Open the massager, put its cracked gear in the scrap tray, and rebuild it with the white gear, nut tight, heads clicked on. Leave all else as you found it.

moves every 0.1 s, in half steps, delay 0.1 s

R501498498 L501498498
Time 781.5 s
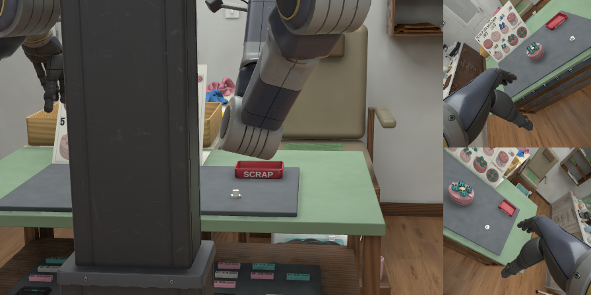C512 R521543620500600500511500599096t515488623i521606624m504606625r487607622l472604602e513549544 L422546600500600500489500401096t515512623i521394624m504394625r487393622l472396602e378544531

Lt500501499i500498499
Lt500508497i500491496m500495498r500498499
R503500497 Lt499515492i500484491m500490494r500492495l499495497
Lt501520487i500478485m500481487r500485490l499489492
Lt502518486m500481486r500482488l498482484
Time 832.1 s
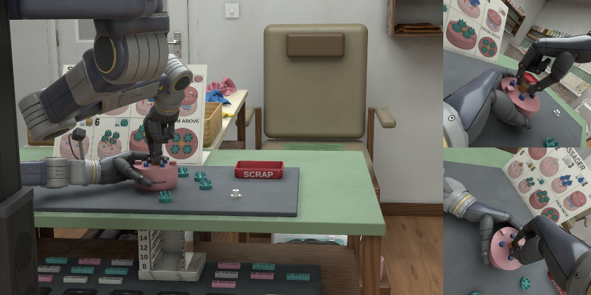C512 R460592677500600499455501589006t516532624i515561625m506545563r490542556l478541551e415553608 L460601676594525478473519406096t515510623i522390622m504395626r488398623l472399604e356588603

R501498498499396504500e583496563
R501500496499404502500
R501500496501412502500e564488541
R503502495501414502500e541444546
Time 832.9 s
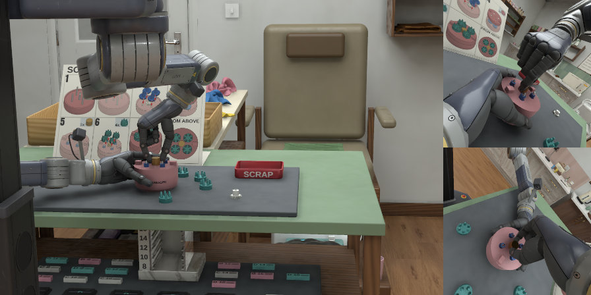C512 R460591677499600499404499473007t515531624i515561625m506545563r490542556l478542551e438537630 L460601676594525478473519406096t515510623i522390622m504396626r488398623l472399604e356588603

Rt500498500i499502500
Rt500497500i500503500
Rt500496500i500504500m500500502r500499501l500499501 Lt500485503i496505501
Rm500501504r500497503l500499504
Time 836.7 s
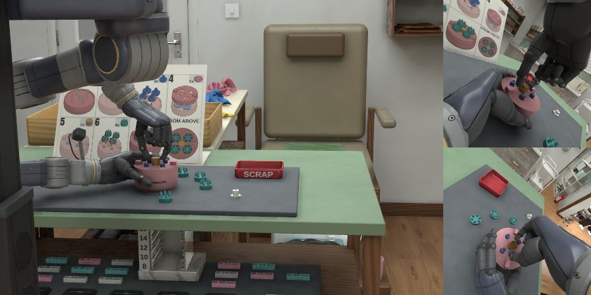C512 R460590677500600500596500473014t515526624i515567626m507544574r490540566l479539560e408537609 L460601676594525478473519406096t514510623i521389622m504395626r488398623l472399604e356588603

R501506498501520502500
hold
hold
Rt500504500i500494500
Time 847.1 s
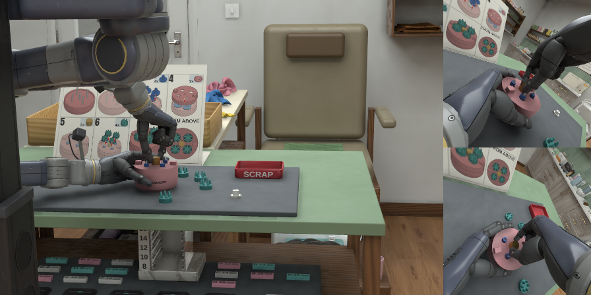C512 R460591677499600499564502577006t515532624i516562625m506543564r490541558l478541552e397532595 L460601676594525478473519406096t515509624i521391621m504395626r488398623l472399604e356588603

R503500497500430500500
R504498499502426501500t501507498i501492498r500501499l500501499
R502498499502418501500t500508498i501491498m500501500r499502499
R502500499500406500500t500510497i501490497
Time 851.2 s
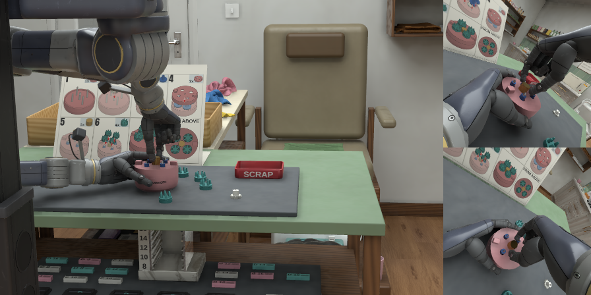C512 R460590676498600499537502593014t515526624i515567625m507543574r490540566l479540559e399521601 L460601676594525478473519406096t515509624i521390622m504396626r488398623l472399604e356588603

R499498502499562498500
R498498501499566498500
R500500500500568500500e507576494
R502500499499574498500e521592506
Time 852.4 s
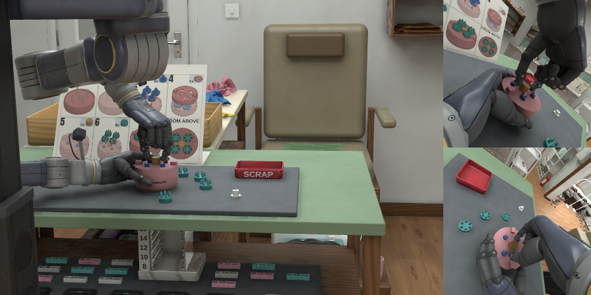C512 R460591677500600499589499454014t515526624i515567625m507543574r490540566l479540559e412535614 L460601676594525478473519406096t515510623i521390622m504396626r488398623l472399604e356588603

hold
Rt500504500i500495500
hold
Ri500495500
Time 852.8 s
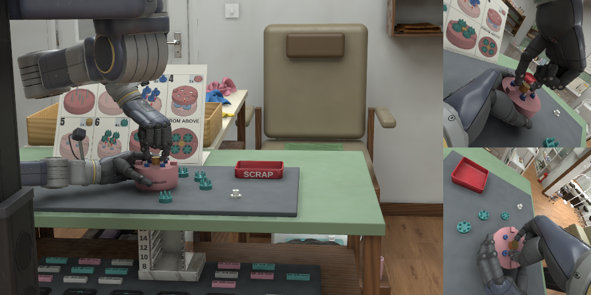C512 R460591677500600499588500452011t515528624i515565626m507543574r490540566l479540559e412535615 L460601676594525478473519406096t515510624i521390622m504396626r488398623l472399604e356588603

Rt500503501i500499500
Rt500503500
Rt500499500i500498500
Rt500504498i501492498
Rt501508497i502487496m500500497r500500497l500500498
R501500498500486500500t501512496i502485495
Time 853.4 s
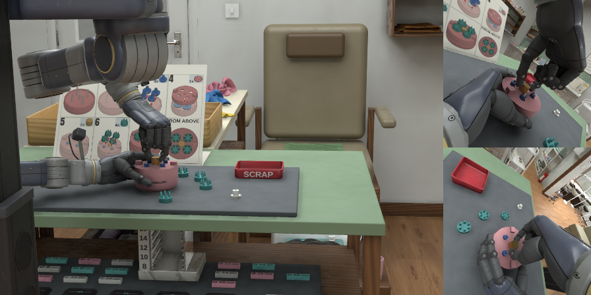C512 R460591677500600499588500453008t515530624i515564626m507544574r490540566l479540559e412534615 L460601676594525478473519406096t515510623i521390622m504396626r488398623l472399604e356588603

R500500500501448502500m500500497l501500497e465510460
R500498500501412502500i502488496m500500497r500500497
R498498499502398501500t500511497i502487496m500500497l501501498e444512425
R499498498502398499500m500500497r500500497l500500498
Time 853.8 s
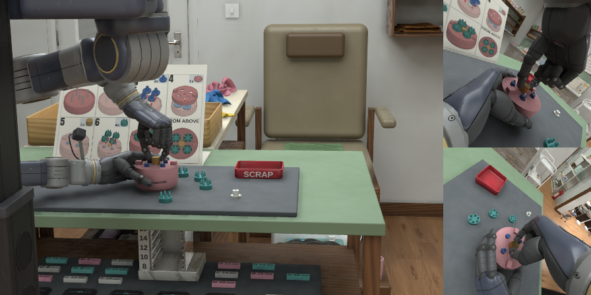C512 R460591677499600498599501487007t516531624i515562625m507544571r490540563l479540556e406537607 L460601676594525478473519406096t515510624i521390622m504396626r488398623l472399604e356588603

R499498498502406499500m500500497r500500497l500500498e466490450
R499498498502414499500
R499498498502420501500m500500497r500501497l500501498
R499498498502426501500 Li499505501m500510501r499504501
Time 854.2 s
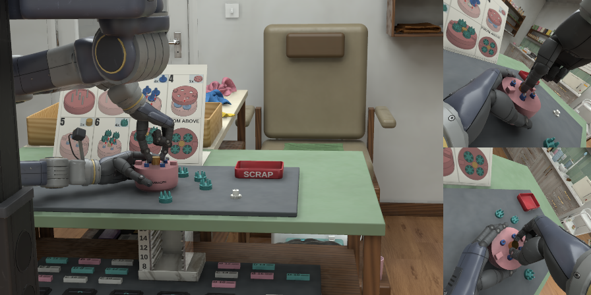C512 R460591677499600498584502555007t516531624i515562625m507544567r490540559l479540554e398535596 L460601676594525478473519406096t515510623i521390622m504396626r488398623l472399604e356588603

R499498498502430499500m500500497l500501498e504480513
R501500498500430500500
R501500498500428500500t500508498i502490497m500501498r500501499l500501498
R501498498502424501500l500501499
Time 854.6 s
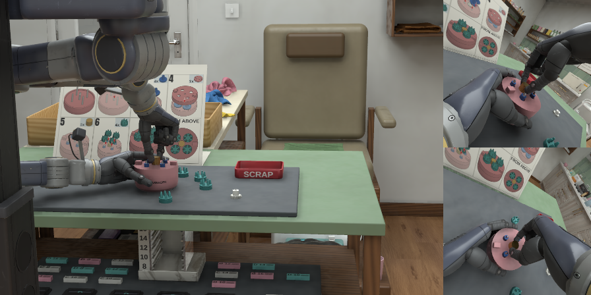C512 R460591677499600498543502590007t516531624i515562625m507544564r490541557l478541552e398530598 L460601676594525478473519406096t515509624i521391621m504396626r487398623l472399604e356588603

R501498498502414501500t499507498i501491497
R501500498501404502500t499509498i501490497r500501499e558522568
R502500499501398502500t500510497i502488496
R502500499501396502500t500511497i502487496r500502499e578514573
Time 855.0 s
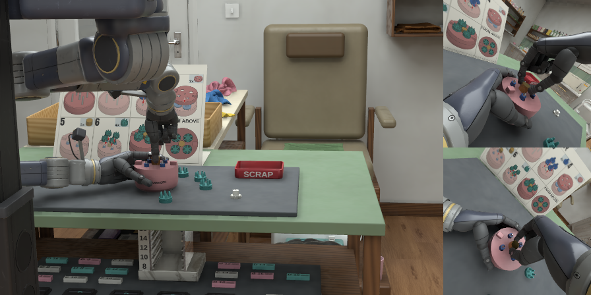C512 R460591677500600499481501598007t516531624i515562625m507545563r490542556l478542551e407535609 L460601676594525478473519406096t515509624i521391621m504396626r487398623l472399604e356588603

R501500498501394502500t500512497
R501498498501394502500e581514555
R501500498501396502500
R501500498499396502500e576508538
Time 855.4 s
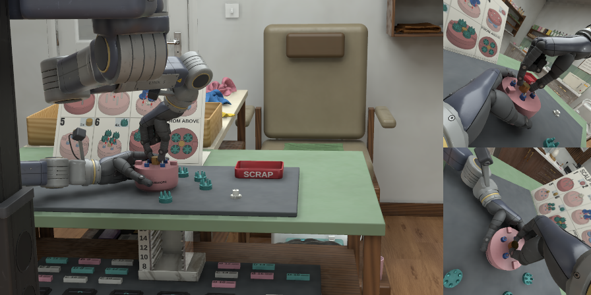C512 R460591677500600500416500555007t516531624i515561625m507545563r490543556l478542551e423538622 L460601676594525478473519406096t515509624i521391621m504396626r487398623l472399604e356588603

R501500496498396501500e570500533
R501500496500402500500t500509497i502490497e552474528
R501500498501438502500t500504499i501496499e533468521
R499498498501478502500t500499500i500501500
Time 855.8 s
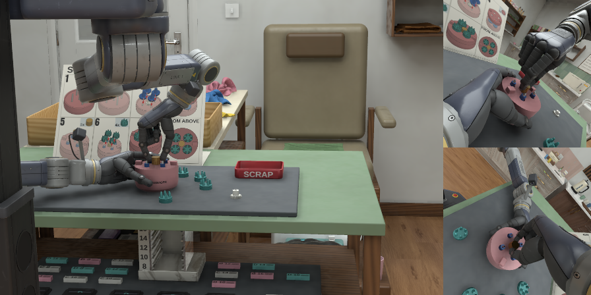C512 R460591677500600499402500481007t515531624i515562625m507545563r490543556l478542551e437537629 L460601676594525478473519406096t515510624i521391621m504396626r487398623l472399604e356588603

Rt500498500i499502500
Rt500497500i500503500
Rt500497500
Ri500502500
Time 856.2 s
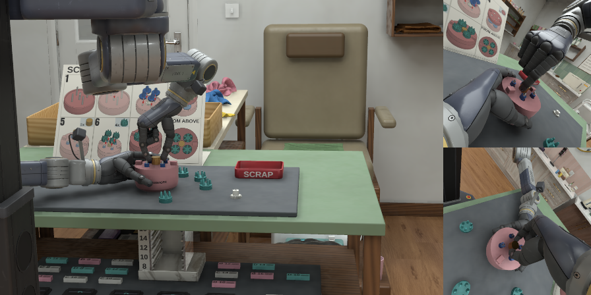C512 R460591677499600499404499471011t516529624i515564625m507545563r490543556l478542551e439535630 L460601676594525478473519406096t515509624i521391621m504396626r487398623l472399604e355588603

Rm500499504r500498504l500499503
Ri500501500m500499506r500499503
Ri500501500r500498507l501498506
Rr500499504l500499503
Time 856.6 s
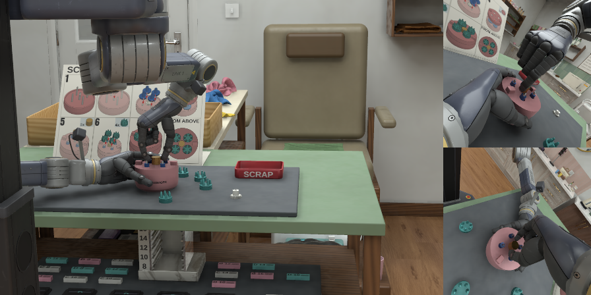C512 R460591677499600499404499471013t515527624i515566625m507544567r490542559l478541553e439535630 L460601676594525478473519406096t515509624i521391621m504396626r487398623l472399604e355588603

Rm499500502r500500504l500500503
Rm499500502r500500502l500500502
Rr500500502
R502496499500512500500m500500502
R502492499500528500500m500500502r500500502l501500501
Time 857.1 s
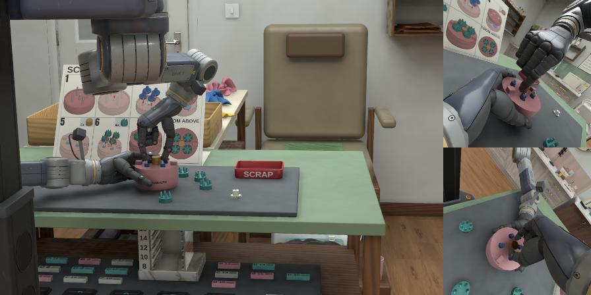C512 R460591677499600499404499472014t515527624i515567625m506544570r490541564l478540558e439535630 L460601676594525478473519406096t515509624i521391621m504396626r487398623l472399604e356588603

R501492498501560498500m500500502r500499501e468488491
R501496498501590498500m500500502r500499501e446484481
R499498498500604500500m500500502r500499501l500499501
R499500498500606500500m500500502e431482466 Lt498485503r501504501
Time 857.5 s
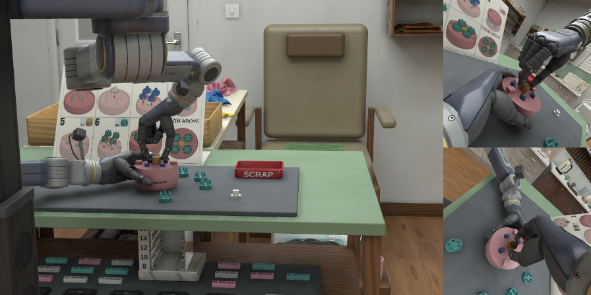C512 R460590677500600500403500525014t515527624i515567625m506543572r490540565l479540559e431533628 L460601676594525478473519406096t515509624i521391621m504396626r487398623l472399604e356588603

R499498498500606500500
R499498498500606500500e421478446
R499500498499608498500
R499498498499606498500e424480429
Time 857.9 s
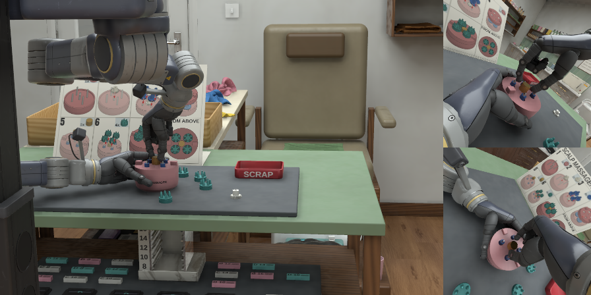C512 R460590677499600499452500588014t515527624i515567625m506543574r490540566l479539559e415529618 L460601676594525478473519406096t515510624i521391621m504395626r488397623l472399604e356588603

R499498498499596498500
R500498500499588498500e451470441
R500498500499580498500e466460456
R498498501499570498500
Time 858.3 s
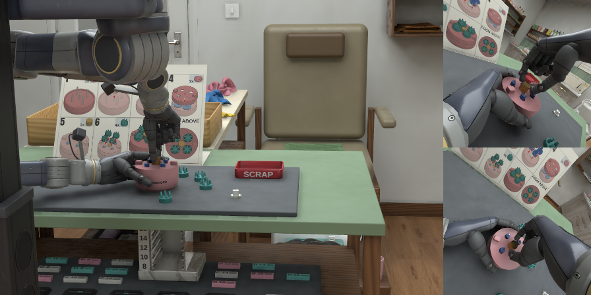C512 R460590676498600499522502598014t516527624i515567625m506543574r490540566l479539559e401524604 L460601676594525478473519406096t515510624i521391621m504395626r488397623l472399604e356588603

R498500501499562498500
R499498502501560498500
R501498502499562498500
R501498502499566498500e498562488
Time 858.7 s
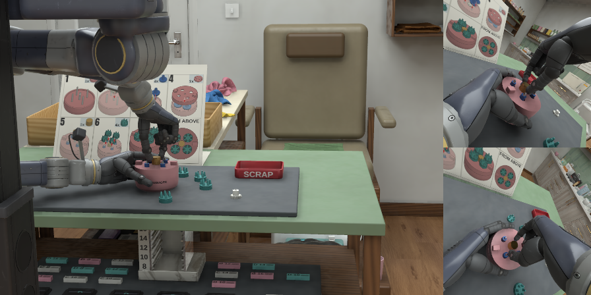C512 R460590677499600499565501576013t515527624i515567625m506543574r490540566l479539559e397521598 L460601676594525478473519406096t515510624i521391621m504395626r488397623l472399604e356588603

R500500500500568500500t500499500e509584495
R501500498500578500500e525586513
R501500498500592500500
R502502499500602500500
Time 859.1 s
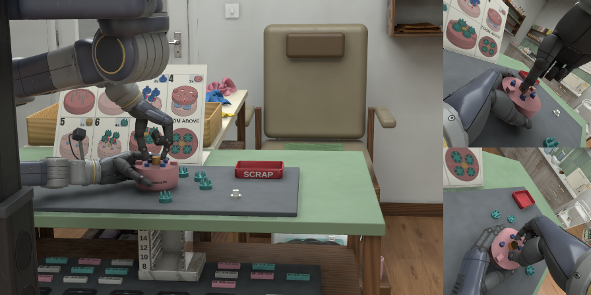C512 R460590677500600499595500530014t515526624i515567625m506543574r490540566l479539559e399537597 L460601676594525478473519406096t515509624i521391621m504395626r488397623l472399604e356588603

R502500499500606500500e556484583
R504500499498592501500e557470579
R504502499499560502500
R501504498501532502500e526484532
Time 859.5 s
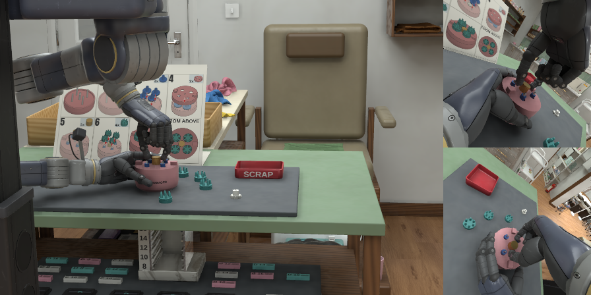C512 R460590677501600499592499461014t515526624i515567625m506543574r490540566l479539559e409536611 L460601676594525478473519406096t515510624i521391621m504395626r488397623l472399604e356588603

Lt499485503r499504501
R499500498501502502500
hold
R502500499t500504500i500495500
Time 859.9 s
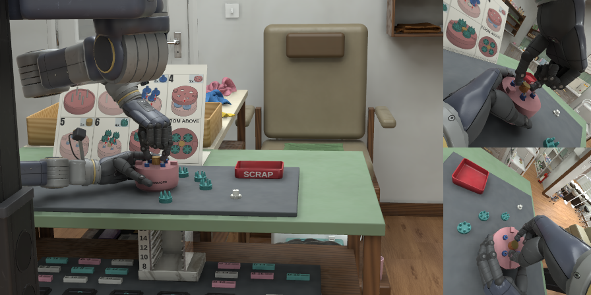C512 R460591677500600499588500453014t515526624i515567625m506543574r490540566l479539559e412534614 L460601676594525478473519406096t515509624i521391621m504395626r488397623l472399604e356588603

hold
Rt500504500i500495500
Rt500504500i500499500
hold
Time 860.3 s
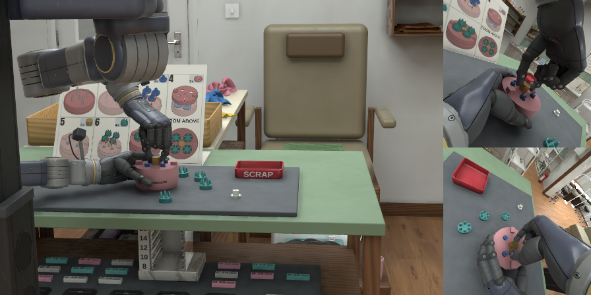C512 R460591677500600499588500453009t515530624i515564626m506543574r490540566l479539559e412534615 L460601676594525478473519406096t515509624i521391621m504395626r488397623l472399604e356588603

Rt499500500i500498499
Rt500504499i501492498m500500499r500500499l500500499
Rt501508497i502487496m500500497r500500497l501500497
Rt501512497i502486496
Rt501511497m500500497r500500497
R499498498500476500500m500500497r500500497l501500497
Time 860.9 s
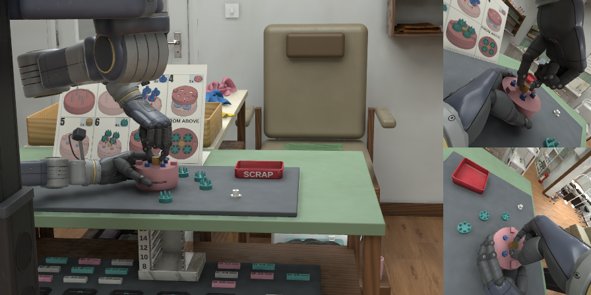C512 R460591677500600499588500453006t516531624i515562625m506543571r491540563l479539557e412534615 L460601676594525478473519406096t515509624i521391621m504395626r488397623l472399604e356588603

R499500498501436502500m500500497
R498500499501406502500m500500497r500500497e443514429
R498498499502396499500m500500497r500500497l500500498
R499498498502402499500e459498439
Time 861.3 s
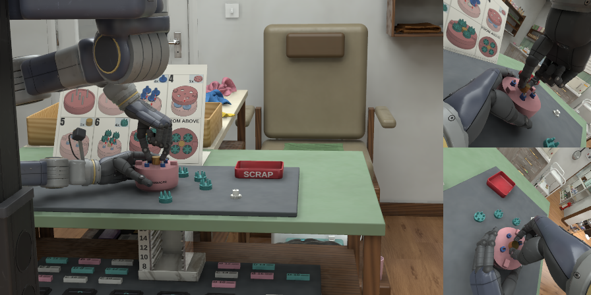C512 R460591677499600499600501503006t516532624i515562625m506544568r491540560l480539554e405536605 L460601676594525478473519406096t515509624i521391621m504395626r488397623l472399604e356588603

R499498498502412499500i502487496m500500497r499501497l500501498
R499498498502418499500e481472477
R499498498502422499500
R499498498502428499500m500501498r500501499l500501499e497472505
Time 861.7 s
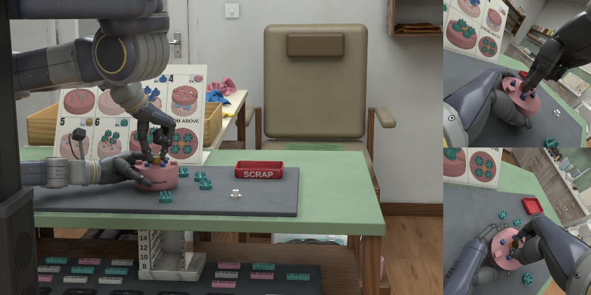C512 R460591677499600499577501563006t516531624i515562625m507544565r490540557l479540552e398534595 L460601676594525478473519406096t515509624i521391621m504395626r488397623l472399604e356588603

R499500498500430500500
R501500498500430500500
R501498498502428499500r500502499l500501499
R501498498502422499500
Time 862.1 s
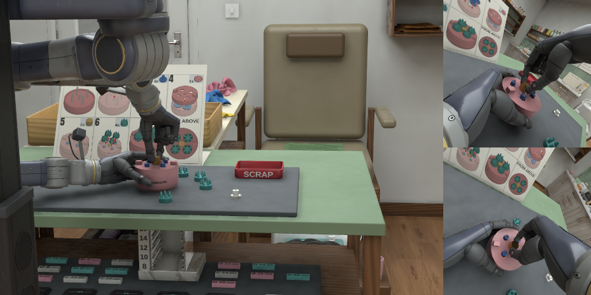C512 R460591677500600499535501594007t516531624i515562625m507545563r490541557l479541551e398529598 L460601676594525478473519406096t515509624i521391621m504395626r488397623l472399604e356588603

R501500498500410500500
R501500498501402502500e561520572
R502500499501398502500
R502500499501396502500e580514572
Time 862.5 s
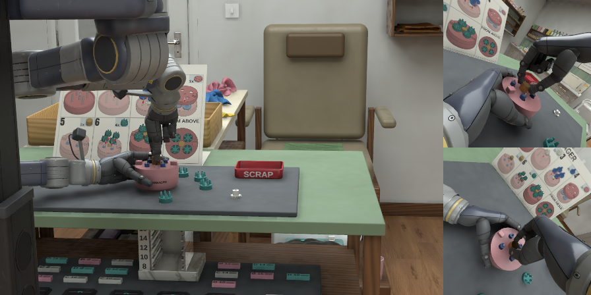C512 R460591677500600499467501595007t516531624i515562625m507545563r490543556l478542551e407534609 L460601676594525478473519406096t515509624i521391621m504395626r488397623l472399604e356588603

R501500498501394502500
R501500498499394502500t500512496e583512555
R501500498498396501500
R501500498500396500500
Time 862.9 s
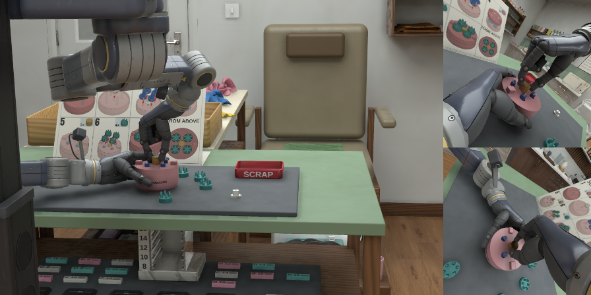C512 R460591677500600500410500543007t516531624i515561625m507545563r490543556l478542551e424537623 L460601676594525478473519406096t515509624i521391621m504395626r488397623l472399604e356588603

R501500496498396501500e567502530
R501500496498406501500t499508498i501492498e555472532
R501498498500444500500t500502499i500498499
R501498498500482500500t501499500i500501500
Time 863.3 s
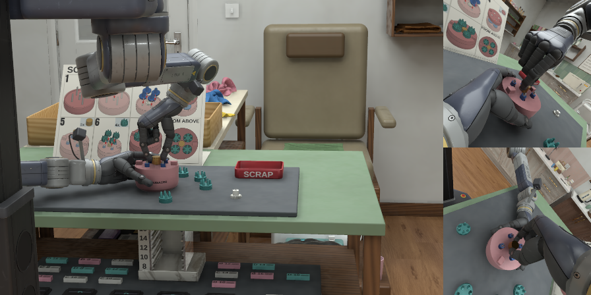C512 R460591677500600500404499473007t516531624i515562625m507545563r490543556l478542551e438537630 L460601676594525478473519406096t515509624i521391621m504395626r488397623l472399604e356588603

Rt501498500i500502500
Rt500497500i500503500
Rt500497500
Rt500499500
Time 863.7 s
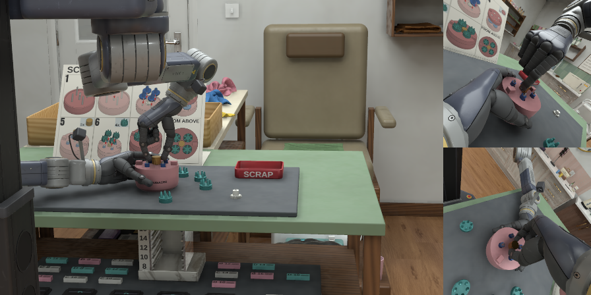C512 R460591677500600499404500471012t517528624i515565625m507545563r490543556l478542551e439536630 L460601676594525478473519406096t515509624i521391621m504395626r488397623l472399604e356588603

Rt500499500i500502500m500500502r500500503l500499503
Rt499500500m500499507r500499504
Rt499499500m500498508r500498507l501498506
Rm500500505l500499503
Rm500501504r499500504
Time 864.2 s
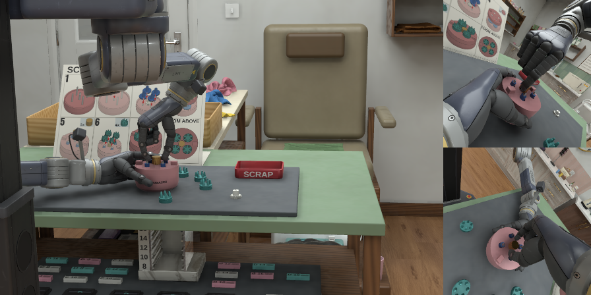C512 R460591677500600499404500471013t516527624i515567625m507543569r490541560l478540554e439536630 L460601676594525478473519406096t515509624i521391621m504395626r488397623l472399604e356588603

Rm500500502r500500502l500500502
R499498498500502500500m500500502r500500502
R499496498500514500500m499500502e496492501
R499494498500534500500r500500502l500500502
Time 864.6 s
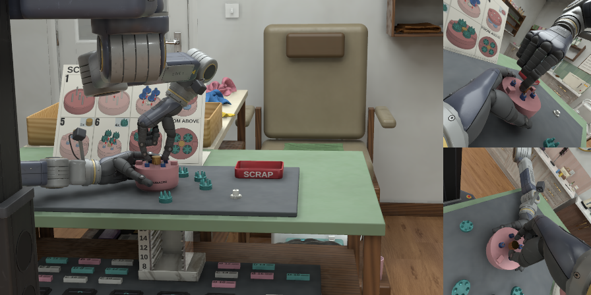C512 R460591677500600499404500471014t516526624i515567625m507543572r490541564l478540557e439536630 L460601676594525478473519406096t515509624i521391621m504395626r488397623l472399604e356588603

R502494499502566499500r500499501e466486489
R502496499502594499500m500500501
R499498498500606500500e435484471
R499498496500608500500l501499501
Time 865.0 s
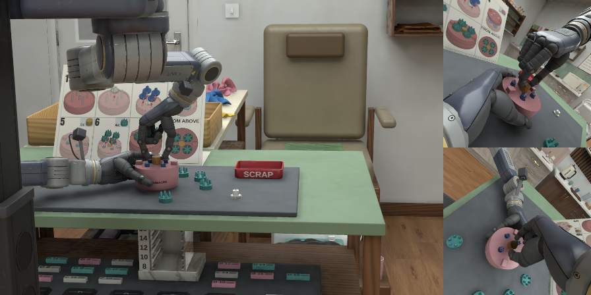C512 R460590677500600500402500518014t516526624i515567625m506544574r490540566l478540559e431533628 L460601676594525478473519406096t515509624i521391621m504395626r488397623l472399604e356588603

R499498498500608500500e424480454
R499498498500606500500e421478444
R499498498499606498500e422478435
R499498498499604498500
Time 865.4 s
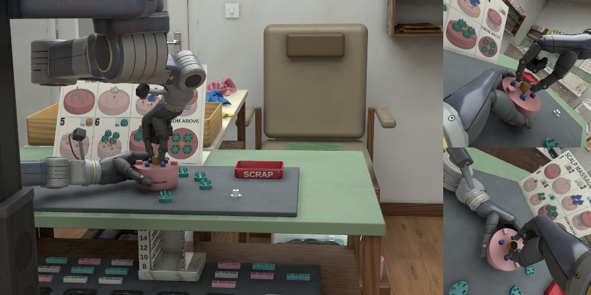C512 R460590677499600500446500584014t516526624i515567625m506543574r490540566l479539560e414529618 L460601676594525478473519406096t515509624i521391621m504395626r488397623l472399604e356588603

R499498498499596498500e440482432
R500498500499588498500e454462445
R500500500499578498500e467456458
R498498501499568498500
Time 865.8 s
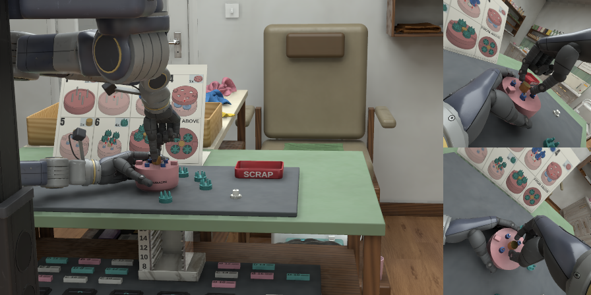C512 R460590677499600499518501598014t516526624i515567625m506543574r490540566l479539560e401523604 L460601676594525478473519406096t515509624i521390621m504395626r488397623l472399604e356588603

R499498502499562498500
R499498502499560498500 Lt498486503i498504502m501511501
R498498501499562498500
R500498500502564499500e498568486
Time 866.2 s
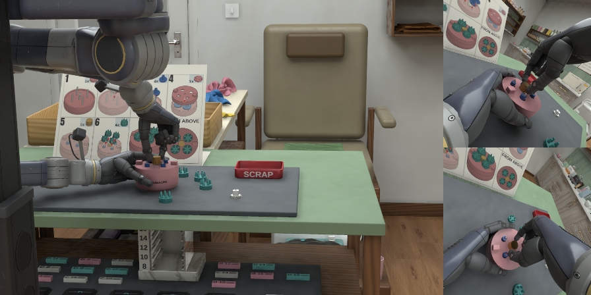C512 R460590677499600499562501578014t515526624i515567625m506543574r490540566l479539560e397521598 L460601676594525478473519406096t515509624i521390621m504395626r488397623l472399604e356588603

R502500499502566499500t500500501e512588498
R502500499500578500500e526580517
R501500498498592501500
R501502498498602501500
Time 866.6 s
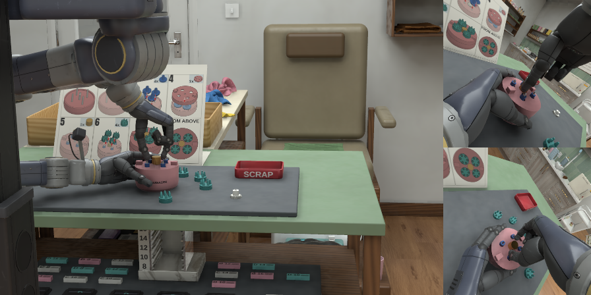C512 R460590677500600500593500536014t515526625i515567625m506543574r490540566l479539560e399537597 L460601676594525478473519406096t514510624i521389621m504395626r488397623l472399604e356588603

R502500499500606500500e559486585
R504500499500588500500e554468576
R504502499501558502500
R501502498501530502500
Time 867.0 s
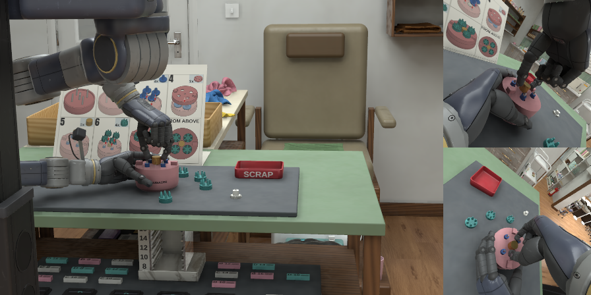C512 R460590677501600500594499465014t515527625i515567625m506543574r490540566l479539560e409536611 L460601676594525478473519406096t515510624i521389621m504395626r488397623l472399604e356588603

R499500498
R500500500501502502500
Rt500502500
Rt500506500i500495500
